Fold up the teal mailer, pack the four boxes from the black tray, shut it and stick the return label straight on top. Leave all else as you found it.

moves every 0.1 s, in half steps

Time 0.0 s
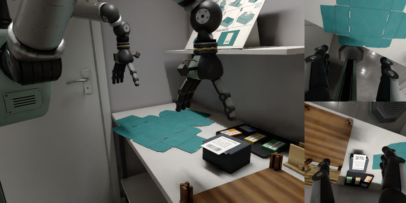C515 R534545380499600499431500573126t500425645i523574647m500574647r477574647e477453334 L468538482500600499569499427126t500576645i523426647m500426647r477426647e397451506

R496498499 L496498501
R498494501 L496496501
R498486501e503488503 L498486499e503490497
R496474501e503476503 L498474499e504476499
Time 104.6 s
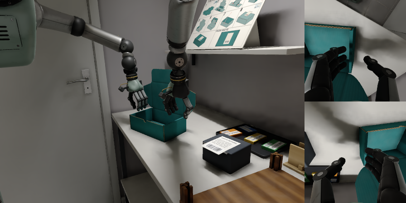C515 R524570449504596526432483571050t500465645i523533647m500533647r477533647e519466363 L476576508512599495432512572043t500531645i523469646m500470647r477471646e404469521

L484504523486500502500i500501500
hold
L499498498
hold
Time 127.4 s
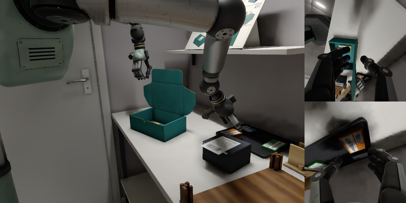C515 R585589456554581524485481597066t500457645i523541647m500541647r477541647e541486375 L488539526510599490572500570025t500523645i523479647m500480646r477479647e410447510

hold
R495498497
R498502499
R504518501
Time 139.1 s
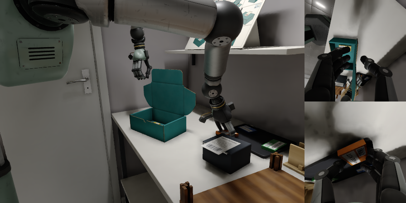C515 R579597454540589521488482598046t500471644i523535647m500535647r477520644e541490375 L487539526510599490572500570025t500523645i523479647m500480646r477479647e410447510

R498496499t500515497i500485498m500483497r500501501
R496480499503502495500t500514497m500484497
R491462496507502488500t500513497i500486498m500485497r500502501
R469442488508500479500t500513497i500488498m500487498e511476468
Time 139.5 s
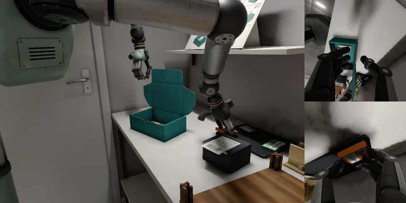C515 R578591453546586524488480597035t500471644i523535647m500524645r477521645e542488372 L488539526510599490572500570025t500523645i523479647m500480646r477479647e410447510

R449434482510500476500t500510498i500489498m500502501r500503501e511472466
R461456487506500486500t500507498i500491498m500506501r500504500
R486484496t500505499i500491498m500507501r500504500
R498498501499500498500t500503499i500492498r500504500
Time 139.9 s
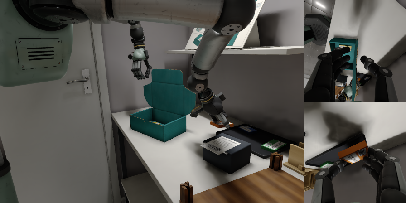C515 R572584451554580527485477596040t500471644i523536647m500528646r477525645e543484367 L487539526510599490572500570025t500523645i523479647m500480646r477479647e410447510

Ri500491499m500502501
Rt500505499i500487498m500498500r500501500
Rt500508498m500510500r500499500
Rm500511500
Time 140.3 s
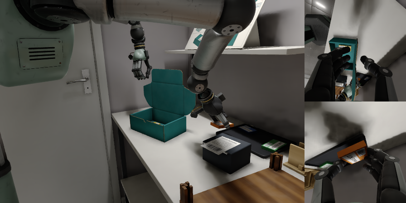C515 R572584451554580527485478596045t500470644i523535647m500533646r477526645e543484367 L487539526510599490572500570025t500523645i523479647m500480646r477479647e410447510

Rm500512500
Rm500510499
Rm500504500
Rm500501500
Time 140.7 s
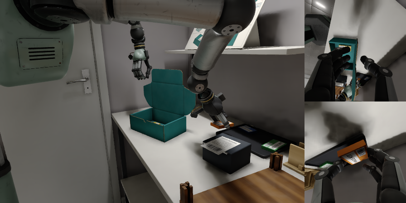C515 R572584451554580527485478596054t500470644i523535647m500542646r477525645e543484367 L487539526510599490572500570025t500523645i523479647m500480646r477479647e410447510

Rm500498500
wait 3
R468468489501494502500
R434442475499488502500
R416442468498482501500
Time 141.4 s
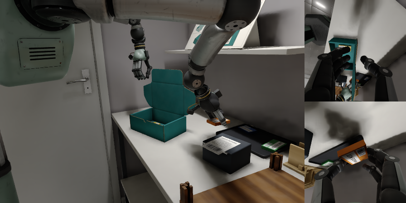C515 R567580450552580529482477596054t500470644i523535647m500541646r477525645e544482362 L488539526510599490572500570025t500523645i523479647m500480646r477479647e410447510

R407460469499476502500e504478463
R403478476497470505500e500482473
R403490489497470503500
R405500517497476503500
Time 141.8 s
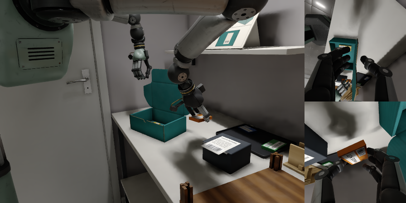C515 R545572444543582538462478590054t500470644i523535647m500541646r477525645e544478355 L487539526510599490572500570025t500523645i523479647m500480646r477479647e410447510

R412502547497484503500
R414502563499488502500e492510592
R418502568499490502500e484506601
R425500572498492501500e473510606
